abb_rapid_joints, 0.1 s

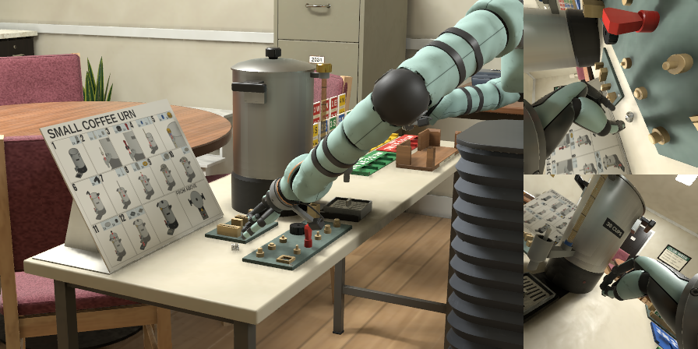R joints 23 45 -53 114 -3 -45 92, 451 -93 132, 38 38 -84, 86 18 48, 0, tips 11 37 105, 21 40 102, 3 42 103. L joints 29 65 -64 87 -25 -14 47, 505 377 41, 61 36 -71, -51 86 0, 13, tips 13 -21 105, 13 -58 105, 5 -36 62. Torso joints 309. Base. Camera -286 1744 548, 47 -85 -24, -88 -48 0
T_ROB_R: MoveAbsJ [22.8,44.9,-53.3,114.5,-3.5,-44.8,91.8], vmax, fine, tool0;
T_ROB_R: g_MoveTo 0.0;
T_ROB_R: Set_thumb [10.9,37.0,104.5];
T_ROB_R: Set_index [20.6,39.6,101.9];
T_ROB_R: Set_middle [2.8,41.5,103.1];
T_ROB_L: MoveAbsJ [29.0,65.1,-63.7,86.6,-24.6,-13.9,47.4], vmax, fine, tool0;
T_ROB_L: g_MoveTo 13.0;
T_ROB_L: Set_thumb [12.8,-21.4,104.6];
T_ROB_L: Set_index [12.5,-57.6,105.5];
T_ROB_L: Set_middle [5.5,-36.4,62.2];
Set_torso [309.4];
Set_base [0.0,0.0,0.0];

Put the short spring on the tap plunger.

T_ROB_R: Set_thumb [10.7,35.6,104.3];
T_ROB_R: Set_index [21.0,39.4,101.1];
T_ROB_R: Set_middle [2.8,41.0,102.8];
T_ROB_L: MoveAbsJ [27.9,60.8,-60.5,79.7,-28.9,-9.5,46.3], vmax, fine, tool0;
T_ROB_L: Set_thumb [12.7,-21.5,104.6];
T_ROB_L: Set_index [12.3,-58.1,105.4];
T_ROB_L: Set_middle [5.4,-36.6,62.0];
